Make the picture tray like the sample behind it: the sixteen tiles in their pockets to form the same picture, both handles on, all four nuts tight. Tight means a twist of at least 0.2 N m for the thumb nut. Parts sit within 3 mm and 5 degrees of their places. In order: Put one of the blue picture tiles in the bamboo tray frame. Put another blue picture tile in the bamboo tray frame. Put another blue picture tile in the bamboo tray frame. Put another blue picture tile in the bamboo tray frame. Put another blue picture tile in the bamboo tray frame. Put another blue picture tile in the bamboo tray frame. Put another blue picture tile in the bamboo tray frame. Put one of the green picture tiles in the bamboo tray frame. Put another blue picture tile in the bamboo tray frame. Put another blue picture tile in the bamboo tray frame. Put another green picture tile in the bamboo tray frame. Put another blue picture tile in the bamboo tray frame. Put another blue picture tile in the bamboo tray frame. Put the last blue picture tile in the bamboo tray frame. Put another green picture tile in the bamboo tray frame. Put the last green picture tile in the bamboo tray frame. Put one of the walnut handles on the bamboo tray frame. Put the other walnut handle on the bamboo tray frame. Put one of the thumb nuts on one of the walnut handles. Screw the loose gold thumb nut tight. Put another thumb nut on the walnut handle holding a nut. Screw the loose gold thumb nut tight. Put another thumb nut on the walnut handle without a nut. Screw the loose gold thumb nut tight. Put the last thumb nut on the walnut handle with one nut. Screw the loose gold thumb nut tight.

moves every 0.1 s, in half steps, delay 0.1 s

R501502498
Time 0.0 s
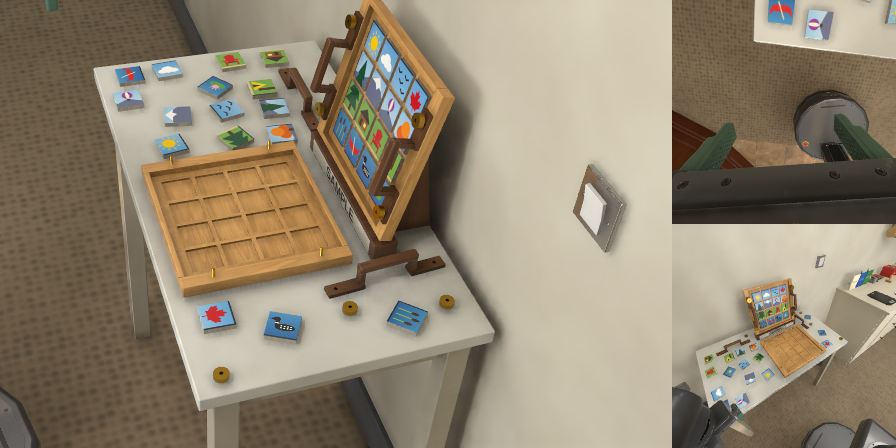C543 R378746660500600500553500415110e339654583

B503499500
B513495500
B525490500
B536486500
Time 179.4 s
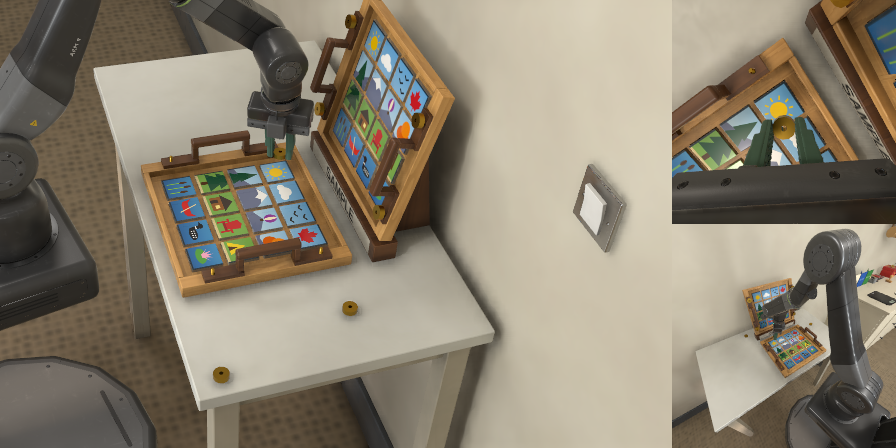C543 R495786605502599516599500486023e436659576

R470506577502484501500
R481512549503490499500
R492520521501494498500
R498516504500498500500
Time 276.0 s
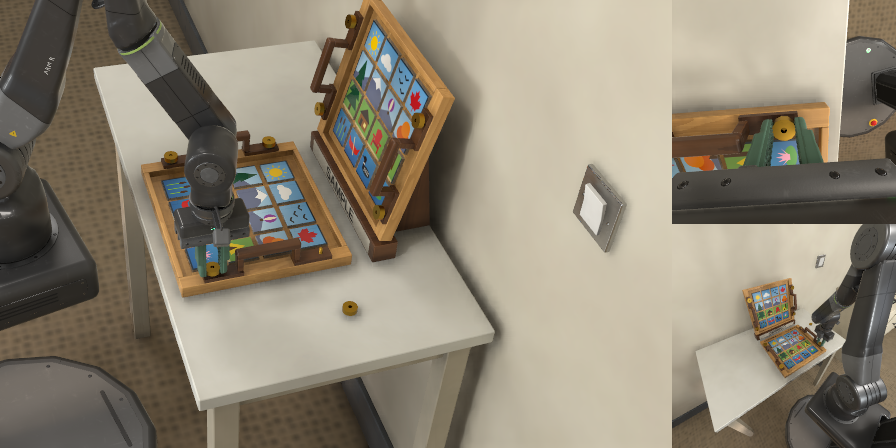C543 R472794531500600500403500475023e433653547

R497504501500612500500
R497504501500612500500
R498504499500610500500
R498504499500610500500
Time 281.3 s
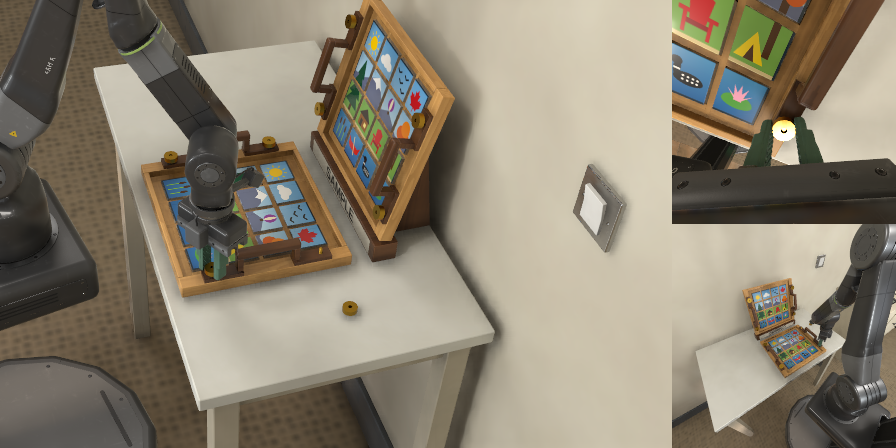C543 R472794531500600500571500430023e434653547

R497504501500610500500
R497504501500610500500
R497504501500610500500
R497504501500610500500
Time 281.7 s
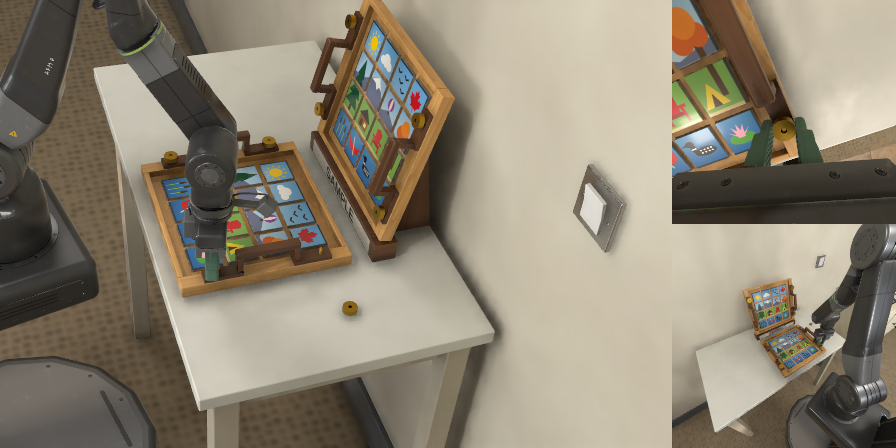C543 R472794531500600500495500400023e434653547

R497504501500610500500
R497504501500610500500
R497504501500610500500
R497504501500610500500
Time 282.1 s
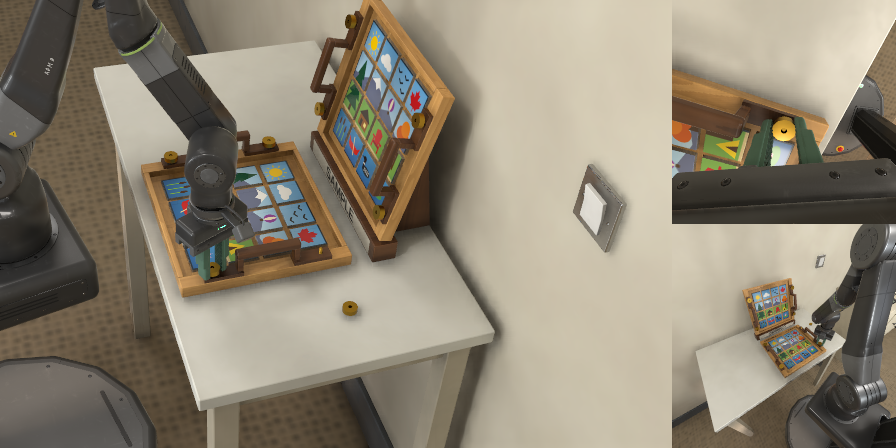C543 R472794531500600500422500438023e434653547

R499504502499610502500
R499504502499610502500
R499504502500610500500
R499504502500610500500
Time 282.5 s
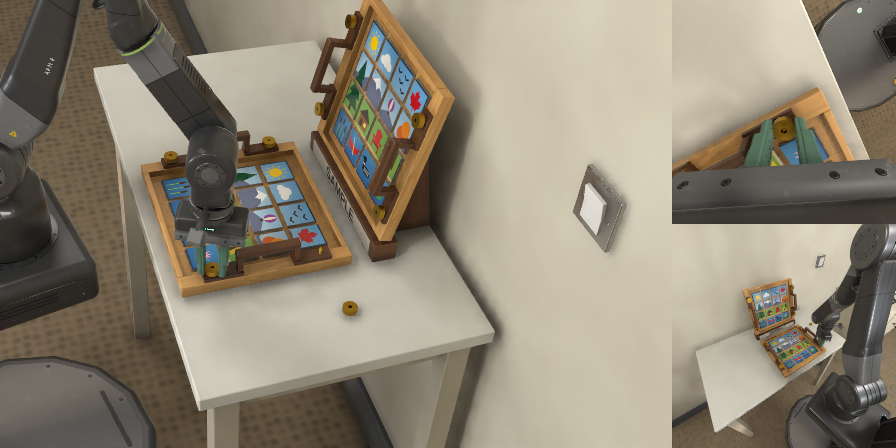C543 R472794531500600500402500518023e434653547

R499504502500610500500
R499504502500610500500
R499504502500602500515
R499504502500564500510
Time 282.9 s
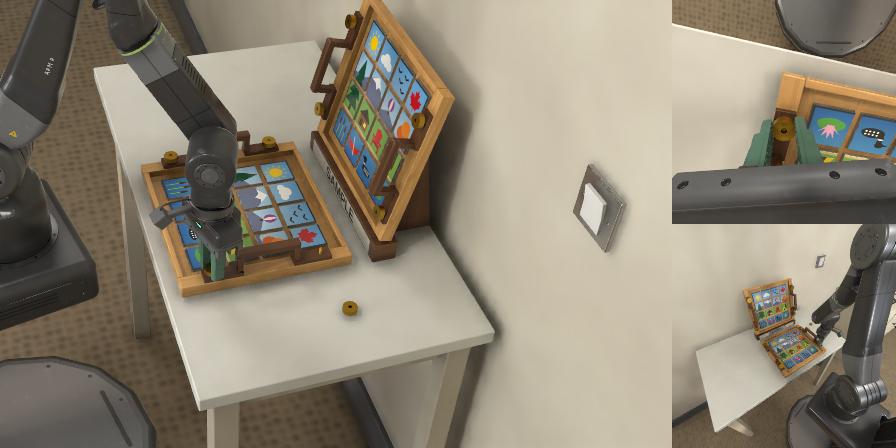C543 R472794531500600500448500586023e434653547

R499504502500522500500
hold
hold
hold
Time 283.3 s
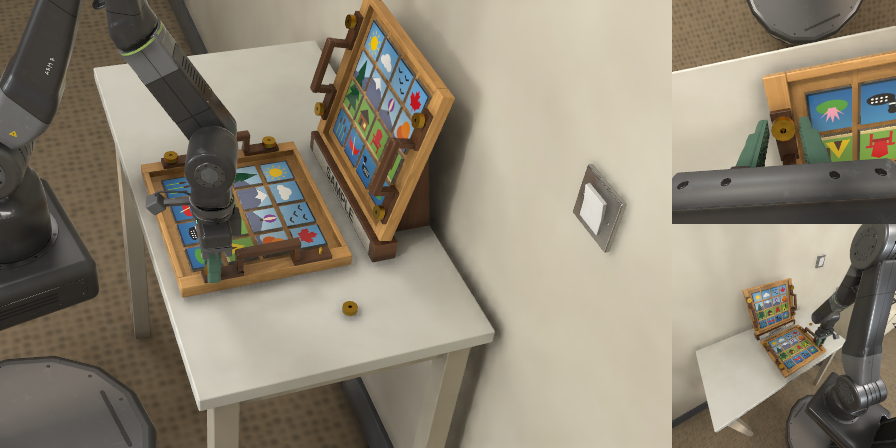C543 R472794531500600500475500597033e434653547

R500504500500492500500
R500504500500452500500
R498502499500410500500
R498502499500390500500
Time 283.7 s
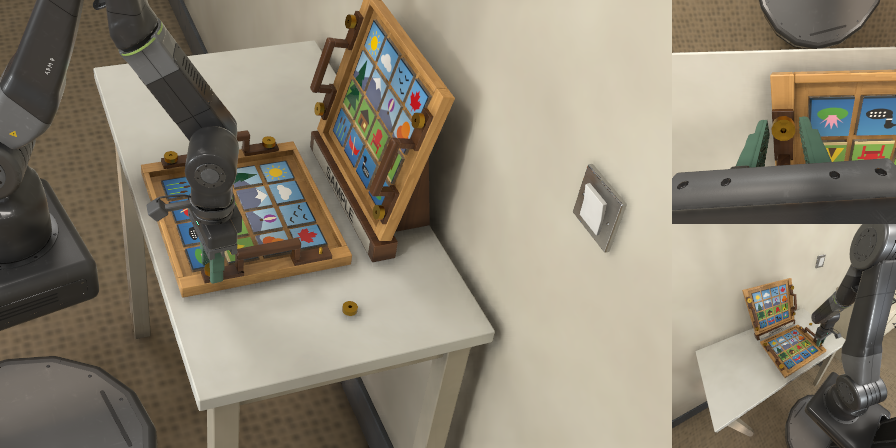C543 R472794531500600500451500587033e434653547

R500504500500386500500
R500504500500388500500
R500504500500388500500
R499504502500386500500
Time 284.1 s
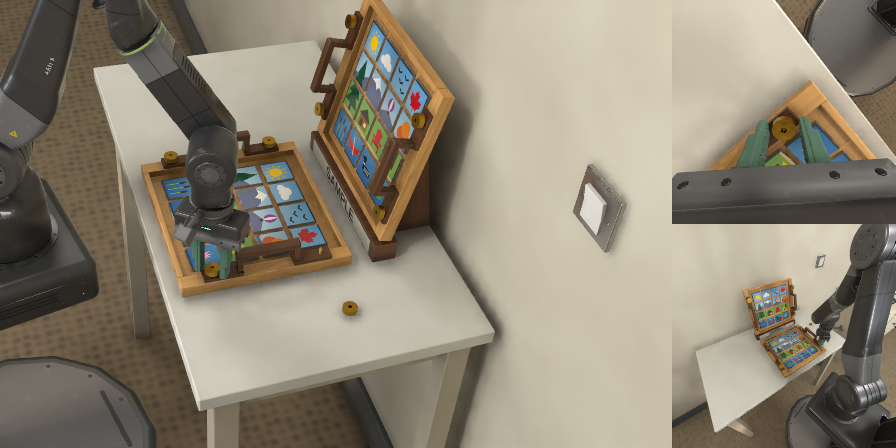C543 R472794531500600500402500519033e434653547

R499504502502386501500
R498504499502388501500
R498504499500388500500
R500504500500388500500
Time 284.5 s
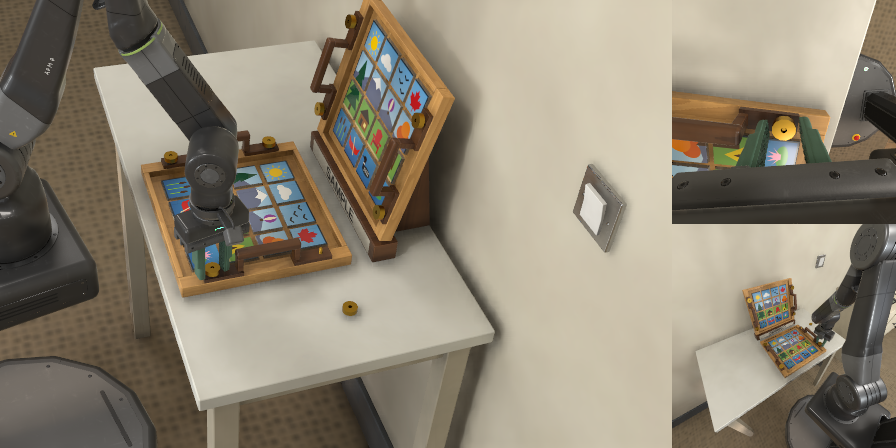C543 R472794531500600500422500437033e434653547

R500504500500388500500
R500504500500388500500
R499502502500386500500
R499504502500386500500
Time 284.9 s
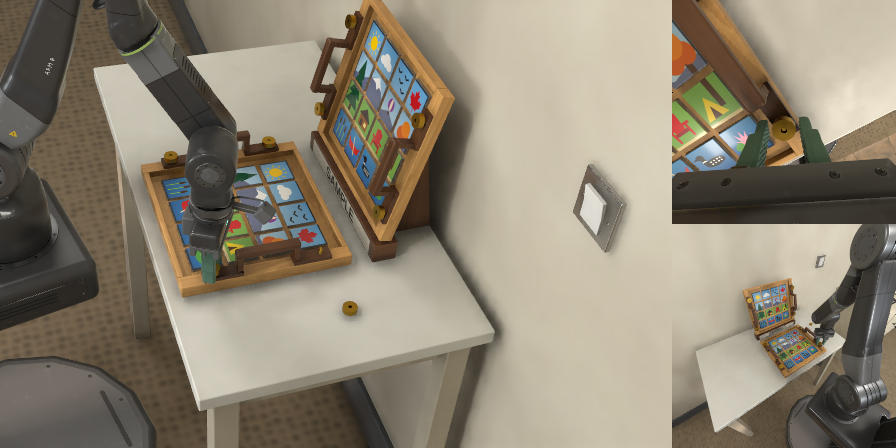C543 R472794531500600500498500400033e434653547

R498504499500388500500
R498504499500388500500
R500504500500388500500
R500504500500388500500
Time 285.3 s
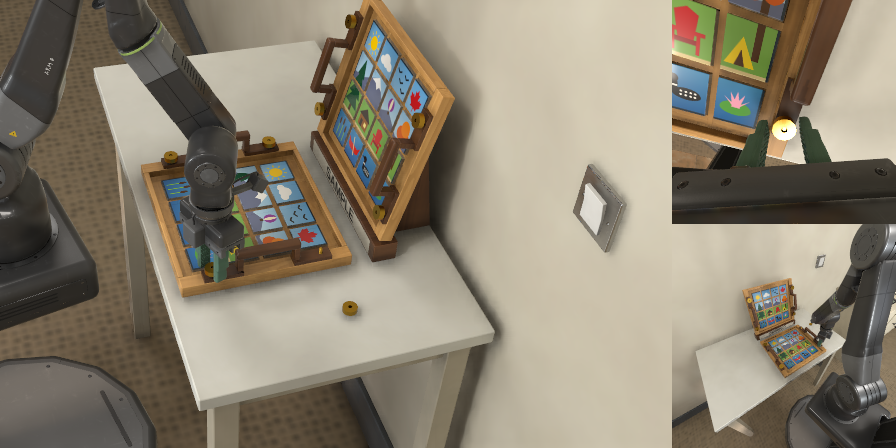C543 R472794531500600500575500434033e434653547

R500504500500386500500
R499504502500386500500
R499504502500396500480
R498502499500436500500
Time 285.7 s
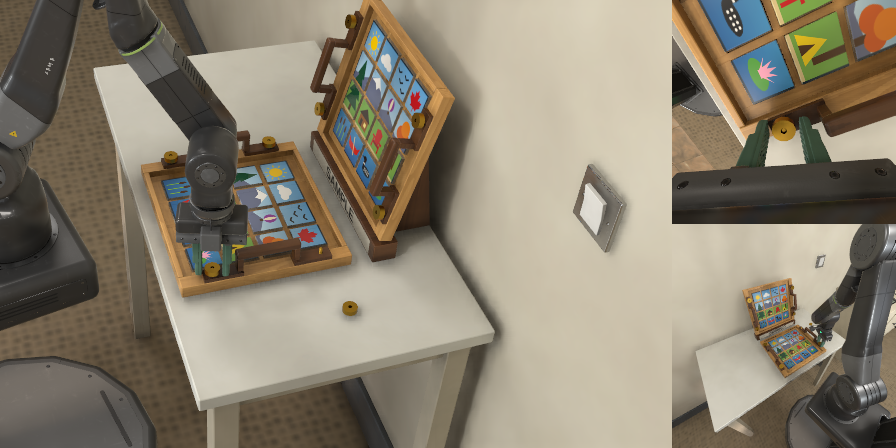C543 R472794531500600500599500514033e434653547

R498502499500478500500
hold
hold
hold
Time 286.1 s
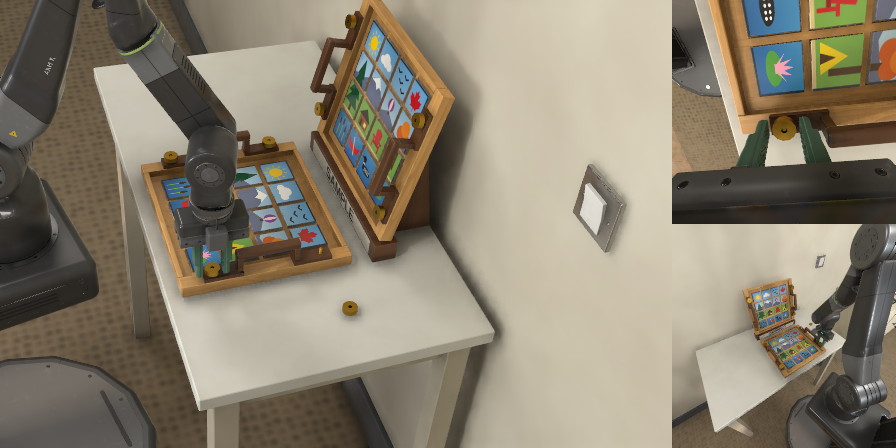C543 R472794531500600500595500533033e433653547

hold
hold
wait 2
R500504500500548500500
R500504500500596500500
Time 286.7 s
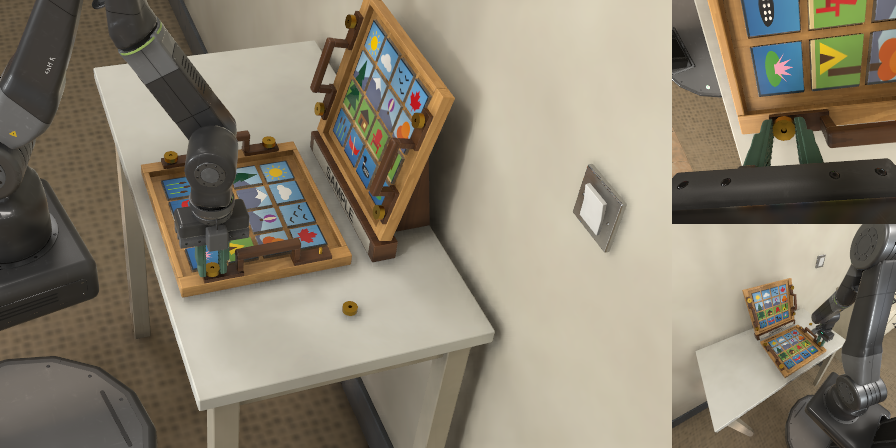C543 R472794531500600500595500532023e434653547

R500504500500610500500
R500504500500610500500
R498504499500610500500
R498504499500612500500
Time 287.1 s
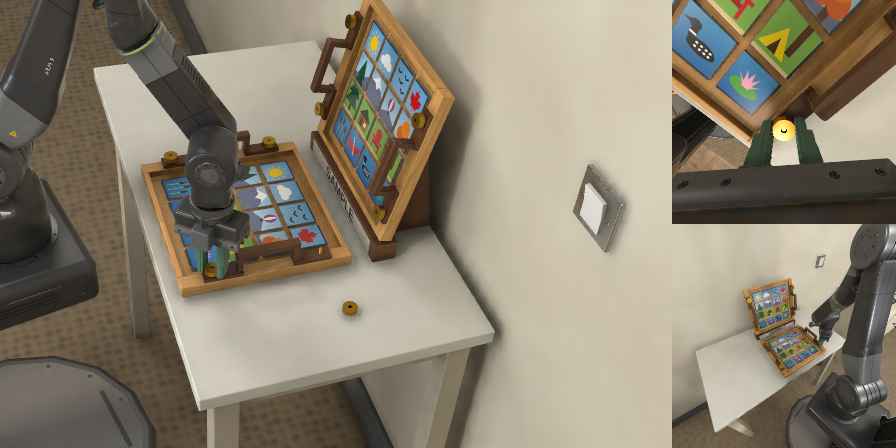C543 R472794531500600500590500456023e434653547

R498504499500612500500
R498504499500610500500
R497504501500610500500
R497504501500612500500
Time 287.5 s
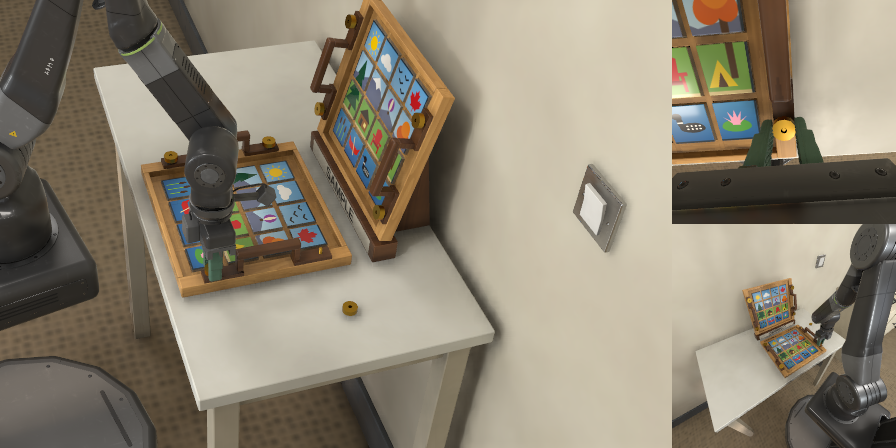C543 R472794531500600500526500403023e434653547

R497504501500612500500
R497504501499612502500
R497504501499612502500
R497504501500610500500
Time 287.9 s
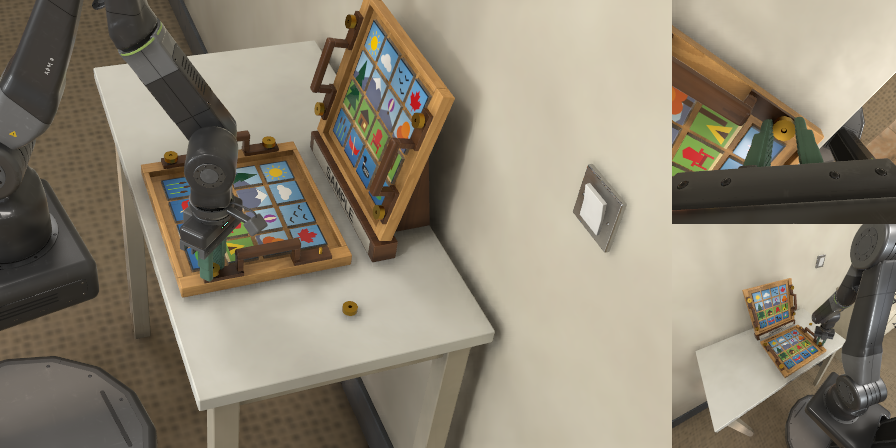C543 R472794531500600500443500418023e434653547

R499504502500610500500
R499504502500612500500
R499504502500612500500
R499504502500604500500
